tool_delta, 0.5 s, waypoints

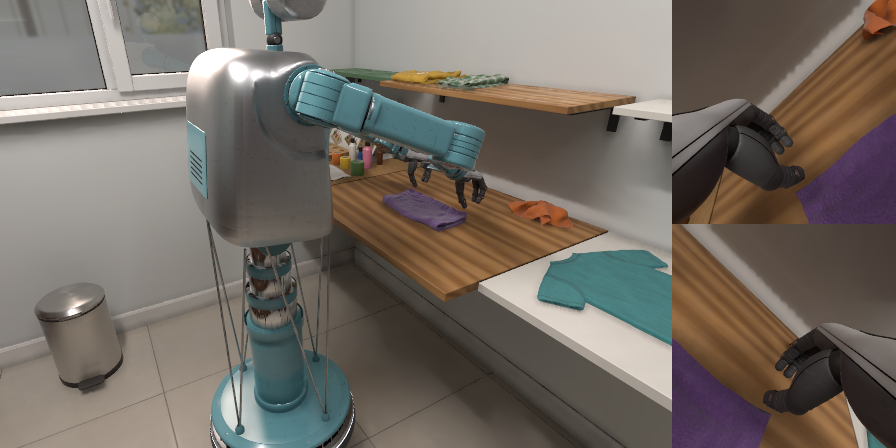R 409 488 1231, 18 98 10, 85 -21 49, 30, tips 15 24 125, 21 69 125, 4 69 125. L 290 487 1434, 18 98 10, -85 21 -49, 29, tips 15 -25 125, 21 -69 125, 4 -69 125. Base. Camera 1328, -1 41 91, 100 2 0

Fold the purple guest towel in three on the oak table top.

R500500466503500500499t500500499i500501500m500500500 L499500467497500500501t500501499i500500501
